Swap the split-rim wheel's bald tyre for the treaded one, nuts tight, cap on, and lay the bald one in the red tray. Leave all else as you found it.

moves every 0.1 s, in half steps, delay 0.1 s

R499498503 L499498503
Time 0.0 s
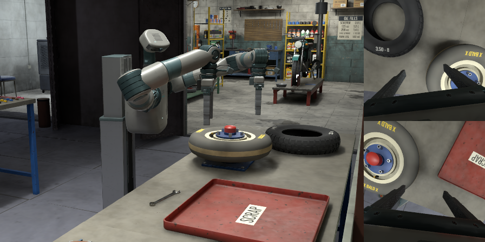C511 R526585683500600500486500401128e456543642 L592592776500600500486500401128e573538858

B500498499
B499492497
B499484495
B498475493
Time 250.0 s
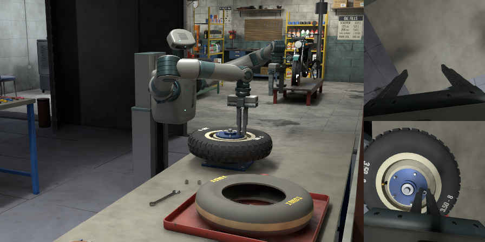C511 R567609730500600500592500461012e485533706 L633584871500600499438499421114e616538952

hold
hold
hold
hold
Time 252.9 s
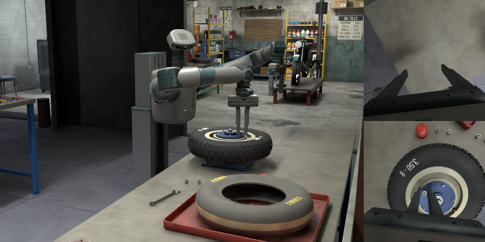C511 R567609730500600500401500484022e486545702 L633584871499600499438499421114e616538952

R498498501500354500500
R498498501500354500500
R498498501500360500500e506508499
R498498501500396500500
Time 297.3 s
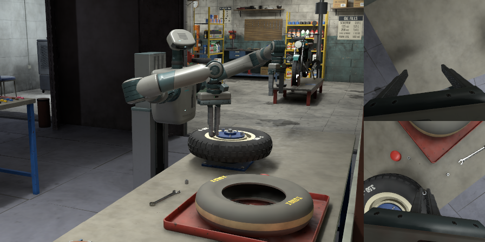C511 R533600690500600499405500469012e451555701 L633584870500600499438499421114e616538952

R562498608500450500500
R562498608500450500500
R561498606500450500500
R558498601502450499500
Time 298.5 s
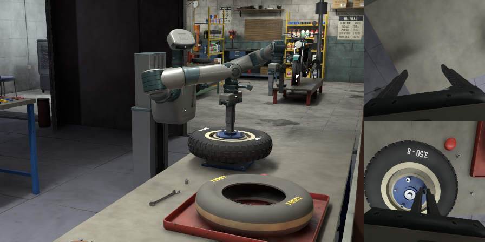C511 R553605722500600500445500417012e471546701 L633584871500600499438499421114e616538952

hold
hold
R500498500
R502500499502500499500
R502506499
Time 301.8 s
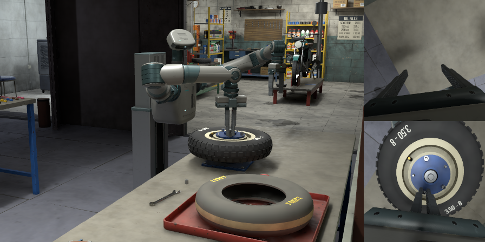C511 R553609722500600500600500503012e470540703 L633584871500600499438499421114e616538952

R500498500502642499500e505486504
R498498501502604499500
R498498501500560500500
hold
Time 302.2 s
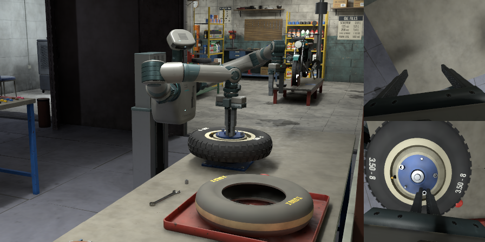C511 R553609722500600500578500438012e470538703 L633584871500600499438499421114e616538952

hold
hold
hold
R498498501500500500510
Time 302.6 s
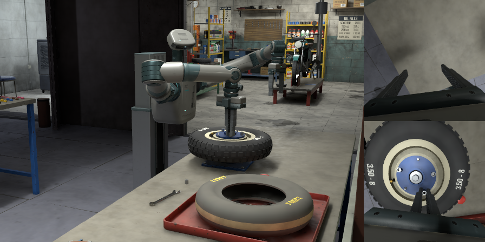C511 R553609722500600500574500433012e470537703 L633584871500600499438499421114e616538952

R498498501500492500500e504514495
R498498501500454500500e505524493
R498498501500412500500
R498498501500378500500
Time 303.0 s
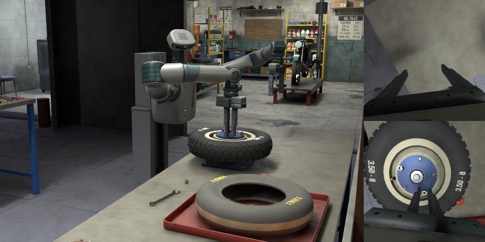C511 R553609722500600500581500442022e470539703 L633584871500600499438499421114e616538952

R499498503500362500500e504514495
R499498503499356498500
R499498503499354498500
R498498501499352498500e504508498
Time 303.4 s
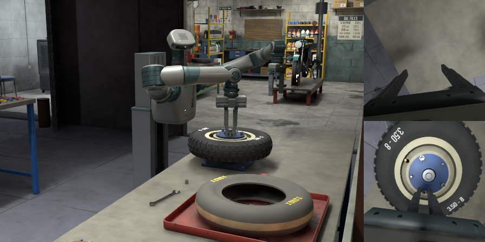C511 R553609722500600500599500511022e470542702 L633584871500600499438499421114e616538952

R498498501498352501500
R498498501498352501500
R499498503500354500500e508508498
R499498503500354500500
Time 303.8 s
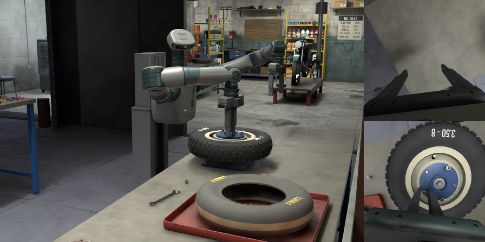C511 R553609722500600500568500573022e470544702 L633584871500600499438499421114e616538952

R498498501499354498500e502506499
R498498501499352498500
R498498501500352500500
R499498503500352500500e504504498
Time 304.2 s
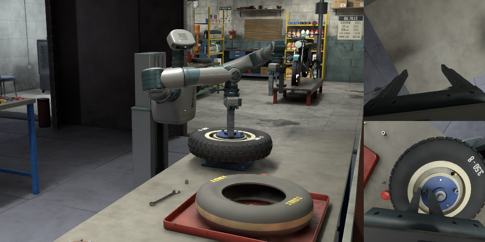C511 R553609722501600500486500599022e470545701 L633584871500600499438499421114e616538952

R499498503500354500500
R499498503500354500500
R496498502500354500500
R498498501500352500500e504506498
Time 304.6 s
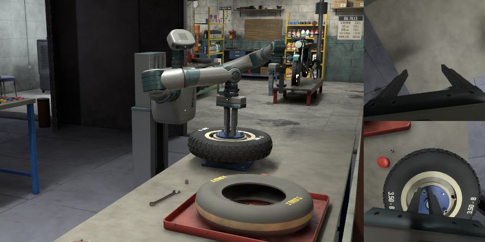C511 R553609722500600500419500559022e470546701 L633584871500600499438499421114e616538952

R498498501499352498500
R499498503497352499500
R499498503497354499500
R499498503498354501500e506502499
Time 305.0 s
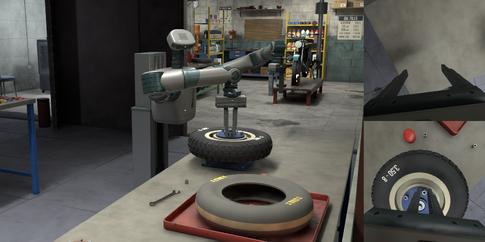C511 R553609722501600500402501482022e470548701 L633584871500600499438499421114e616538952

R498498501498354501500
R498498501500352500500
R498498501500360500500
R498498501500396500500
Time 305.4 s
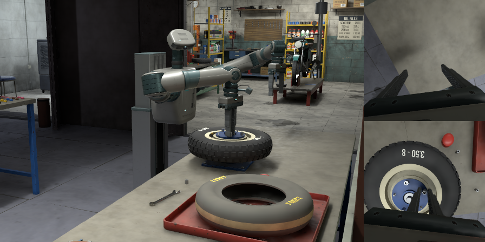C511 R553609722500600500444500417022e471549700 L633584871500600499438499421114e616538952

R498498501500438500478
hold
R499498503500496500500
R499498503500540500500e505492502
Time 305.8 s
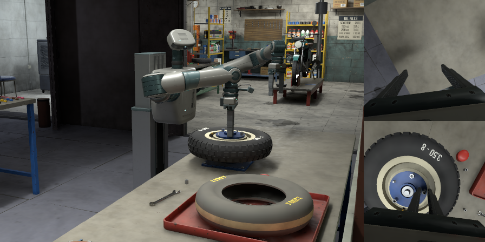C511 R553609722500600500477501403022e471550700 L633584871500600499438499421114e616538952

R499498503500586500500
R499496503500622500500
R499498503500640500500e504488503
R499496503500644500500
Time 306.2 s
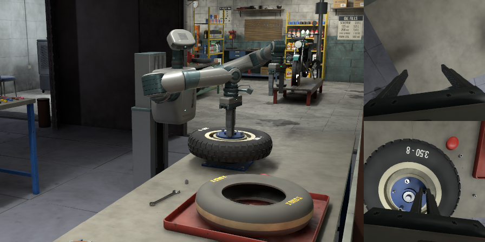C511 R553609722500600500437500422012e471549700 L633584871500600499438499421114e616538952

R499496503500646500500
R499496503500648500500e505492502
R499496503500648500500
R499496503500648500500e504488503
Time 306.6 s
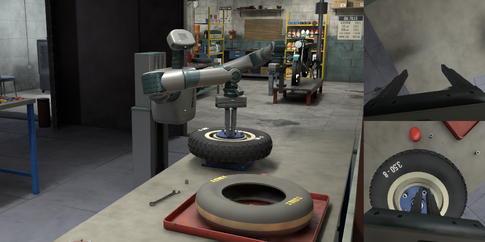C511 R553609722500600500400500490012e471548701 L633584870500600499438499421114e616538952

R499496503500648500500
R499496503502648499500e502486504
R499498503502648499500
R499498503502648499500
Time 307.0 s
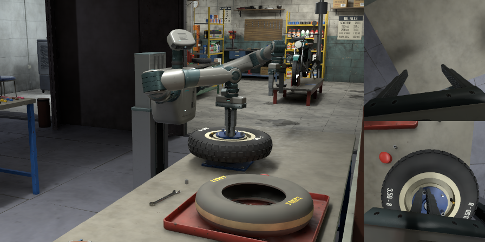C511 R553609722500600500424500565012e470547701 L633584871500600499438499421114e616538952

R499498503502648499500e501490502
R499496503500648500500
R499496503500648500500
R499496503500648500500e504490503
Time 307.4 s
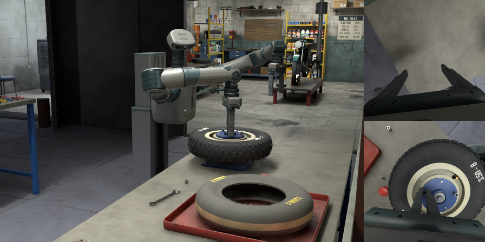C511 R553609722500600500484500599012e470545701 L633584871500600499438499421114e616538952

R499496503500648500500
R499496503500648500500e502486504
R499496503500648500500
R499496503500648500500
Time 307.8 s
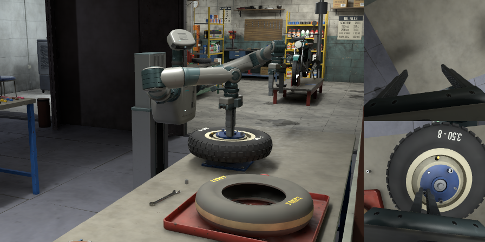C511 R553609722500600500568500573012e470544702 L633584871500600499438499421114e616538952

R499498503500648500500e501488502
R499498503500648500500
R499498503500648500500
R499496503502648499500e502486504
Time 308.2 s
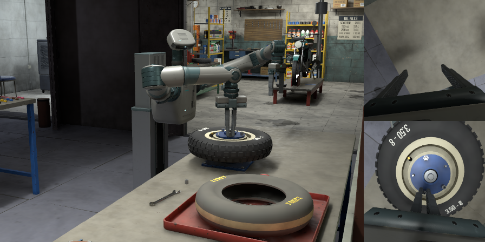C511 R553609722500600500600500501012e470542702 L633584871500600499438499421114e616538952

R499496503502640499500
R499496503500602500500
R498496501500560500500
hold
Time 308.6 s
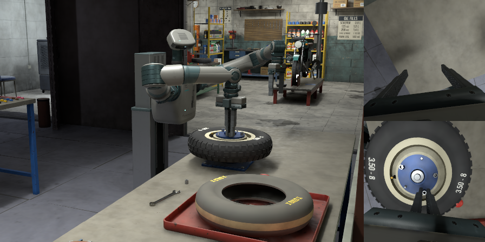C511 R553609722500600500578500437012e470541702 L633584871500600499438499421114e616538952

hold
hold
hold
R499496503500498500510
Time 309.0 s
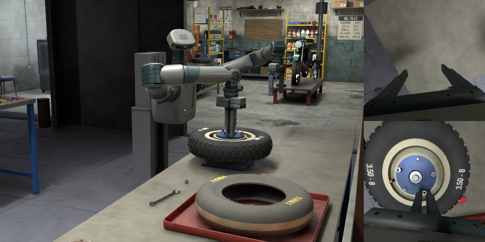C511 R553609722500600500574500432012e470540702 L633584871500600499438499421114e616538952

R499496503500490500500
R499498503500454500500
R498500501500412500500e504502500
R498500501500378500500
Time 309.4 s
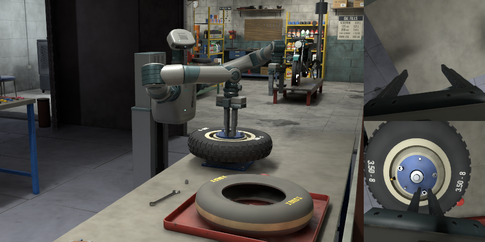C511 R553609722500600500578500437022e470541702 L633584871500600499438499421114e616538952

R498498501500362500500
R499496503499356498500
R499498503499354498500e503512496
R499498503499352498500
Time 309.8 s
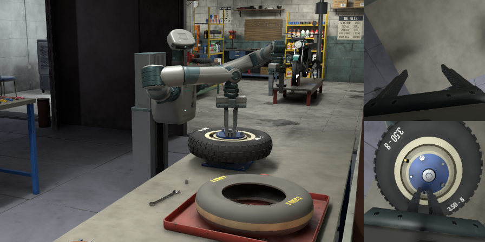C511 R553609722500600500600500501022e470542702 L633584871500600499438499421114e616538952

R498498501498352501500e506502499
R498498501498352501500
R498498501500354500500
R498498501500354500500
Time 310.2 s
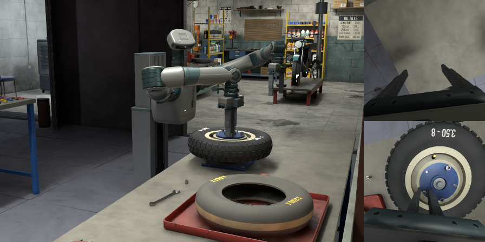C511 R553609722500600500568500573022e470543702 L633584871500600499438499421114e616538952

R498498501499354498500e504508498
R498498501499352498500
R499498503500352500500
R499498503500352500500e506506499
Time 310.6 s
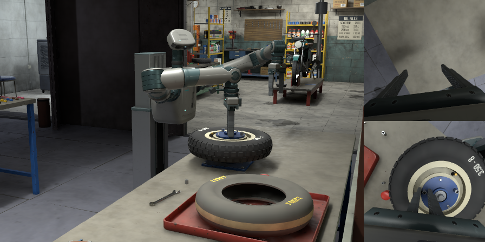C511 R553609722501600500496500600022e470545701 L633584871500600499438499421114e616538952

R499498503500354500500
R499498503500354500500
R498496501500354500500e504506498
R498498501499352498500
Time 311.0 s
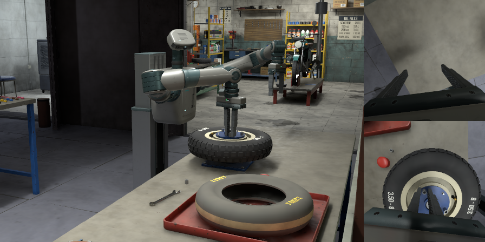C511 R553609722500600500419500559022e470547701 L633584871500600499438499421114e616538952

R498498501499352498500
R499498503497352499500e506504499
R499498503498354501500
R499498503498354501500
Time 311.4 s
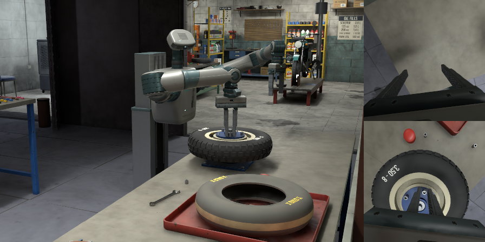C511 R553609722501600500400501492022e470548701 L633584871500600499438499421114e616538952

R498498501498354501500e506504499
R498498501500352500500
R498496501500360500500
R498498501500396500500
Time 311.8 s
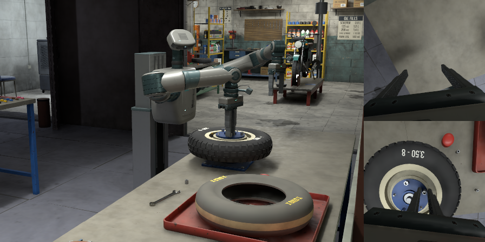C511 R553609722500600500444500417022e471549700 L633584871500600499438499421114e616538952

R498498501500438500478
hold
R499498503500496500500
R498498501500540500500e503494501
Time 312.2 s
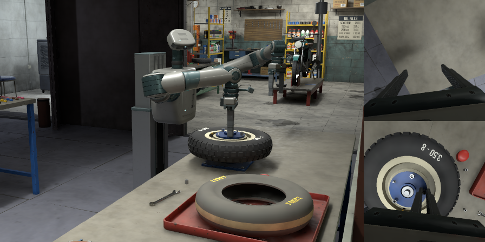C511 R553609722500600500477500403012e471550700 L633584871500600499438499421114e616538952

R499498503500586500500
R499498503500622500500
R499498503500640500500e504488503
R499498503500646500500
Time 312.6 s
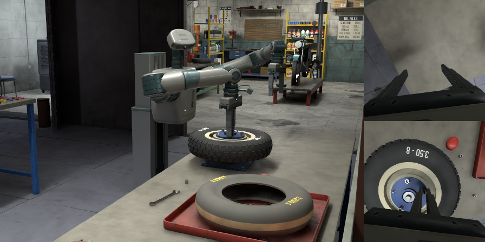C511 R553609722500600500437500422012e471549700 L633584871500600499438499421114e616538952

R499498503500648500500
R499498503500648500500e504488503
R499498503500646500500
R499498503502646499500
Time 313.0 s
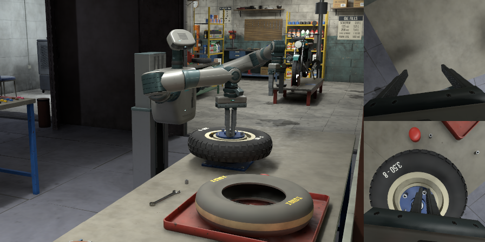C511 R553609722500600500402500481012e471548701 L633584871500600499438499421114e616538952

R499498503502648499500
R499498503502648499500e501490502
R499498503502648499500
R499498503502648499500
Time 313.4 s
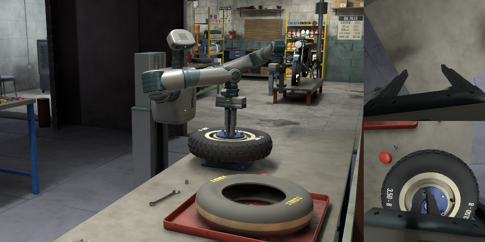C511 R553609722500600500424500565012e470547701 L633584871500600499438499421114e616538952

R499498503500648500500e504490503
R499498503500648500500
R499498503500648500500
R499498503500648500500e504488503
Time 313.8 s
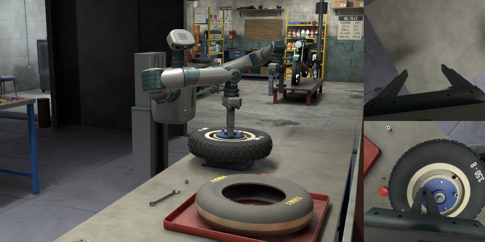C511 R553609722500600500484500599012e470545701 L633584871500600499438499421114e616538952

R501498502502648499500
R501498502502648499500
R501498502500648500500e504488503
R501498502500648500500
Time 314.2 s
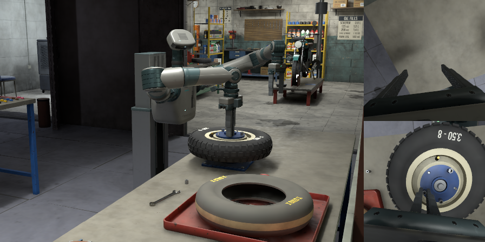C511 R553609722500600500568500573012e470544701 L633584871500600499438499421114e616538952

R500498500500648500500e502484504
R498498501500648500500
R498498501500648500500
R498498501500648500500e502486504
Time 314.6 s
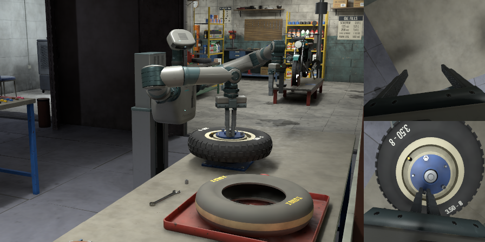C511 R553609722500600500600500502012e470542702 L633584871500600499438499421114e616538952

R498498501500640500500
R498498501500604500500
hold
hold
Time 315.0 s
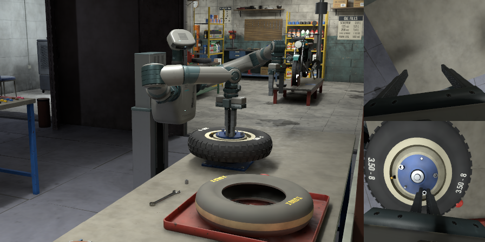C511 R553609722501600500578499437012e470541702 L633584871500600499438499421114e616538952

hold
hold
hold
R498498501500500500510
R498498501500492500500
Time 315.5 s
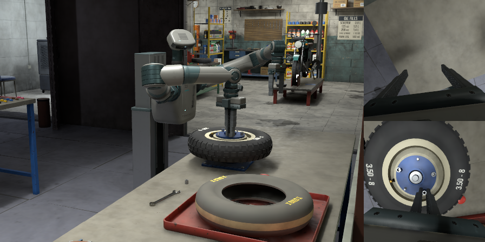C511 R553609722501600500574499432012e470541702 L633584871500600499438499421114e616538952

R498498501500454500500
R499498503500412500500e506502499
R499498503500378500500
R499498503500362500500
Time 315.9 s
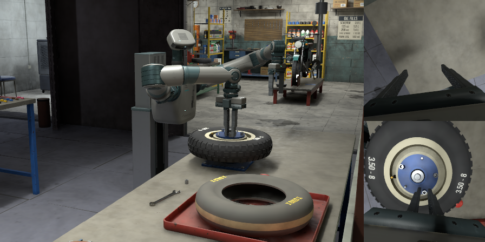C511 R553609722500600500585500448022e470541702 L633584871500600499438499421114e616538952

R498498501500356500500e505510497
R498498501499354498500
R498498501499352498500
R499498503499352498500e506506499
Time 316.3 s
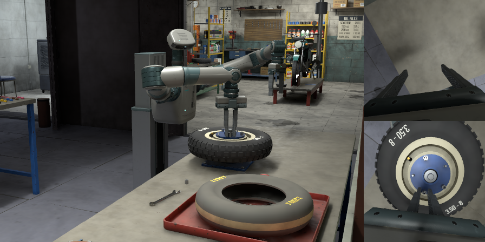C511 R553609722500600500598500521022e470543702 L633584871500600499438499421114e616538952

R499498503498352501500
R498498501498354501500
R498496501500354500500
R498498501500354500500e504508498
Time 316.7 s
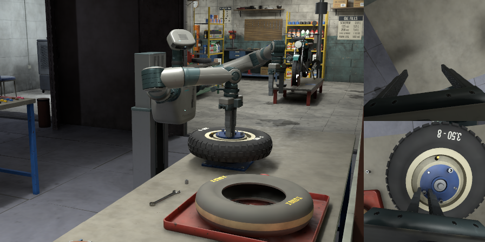C511 R553609722500600500561500579022e470544701 L633584871500600499438499421114e616538952

R498498501500352500500
R499498503499352498500
R499498503499352498500e504508498
R499498503500354500500
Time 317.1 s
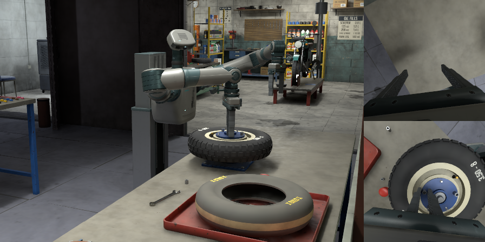C511 R553609722500600500476500597022e470546701 L633584871500600499438499421114e616538952

R498498501500354500500
R498498501500352500500e506504499
R498498501500352500500
R499498503499352498500
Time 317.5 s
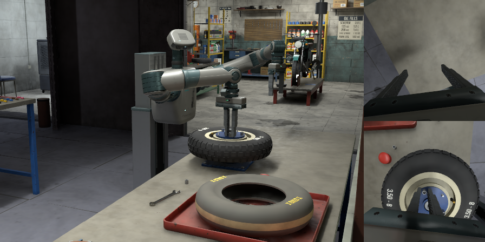C511 R553609722500600500414500550022e470547701 L633584871500600499438499421114e616538952

R499498503499354498500e504502500
R499498503497354499500
R498498501498354501500
R498496501498352501500
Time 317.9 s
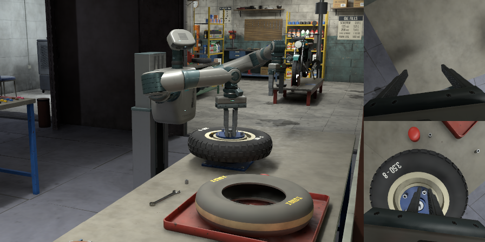C511 R553609722501600500404501473022e470548701 L633584871500600499438499421114e616538952

R498498501498352501500e506504499
R498498501500360500500
R499498503500396500500
R499498503500438500478
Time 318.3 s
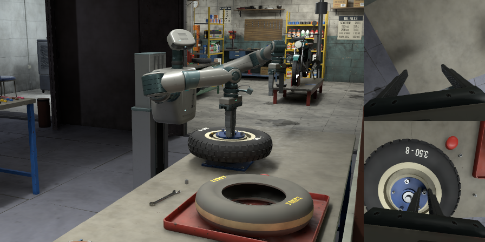C511 R553609722500600500452500412022e471549700 L633584871500600499438499421114e616538952

hold
R498498501500496500500
R499498503500538500500
R498498501500582500500
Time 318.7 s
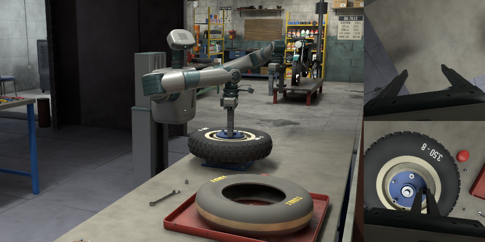C511 R553609722500600500477500403012e471550700 L633584871500600499438499421114e616538952

R499498503500616500500e503494501
R499498503500632500500
R499498503500636500500
R499498503500638500500e504488503
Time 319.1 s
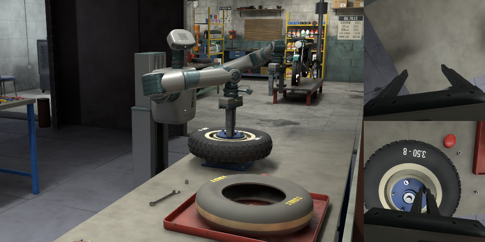C511 R553609722500600500432500427012e471549700 L633584871500600499438499421114e616538952

R499498503500638500500
R499498503500640500500
R499498503500640500500e501488502
R499498503502640499500
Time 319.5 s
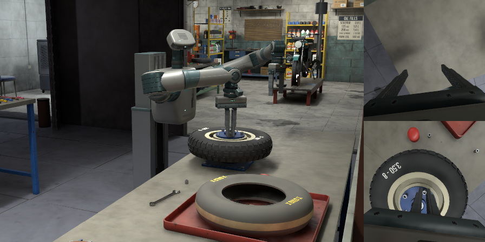C511 R553609722500600500400500493012e471548701 L633584871500600499438499421114e616538952

R499498503502638499500
R499498503502638499500
R499498503502640499500e504492503
R499498503500640500500
